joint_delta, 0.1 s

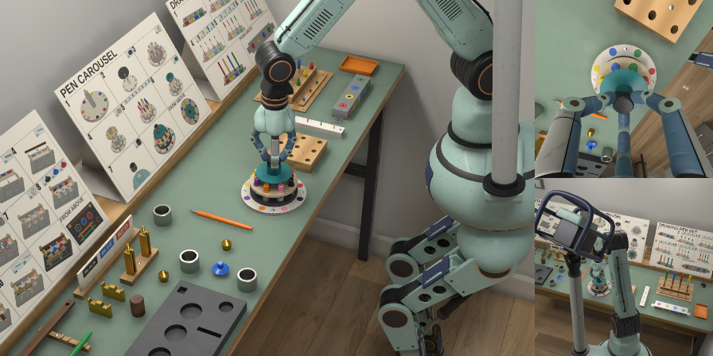R joints -27 23 107 -6 41 -135, 403 213 108, 0 1 -100, -97 25 0, 25, tips 0 -21 146, 17 9 147, -17 10 146. Torso joints 248. Base. Camera 59 1637 1187, 19 -77 -61, -97 -25 0

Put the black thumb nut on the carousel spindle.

R500501501498498747485t500509496i489492494m510494495 B500500500
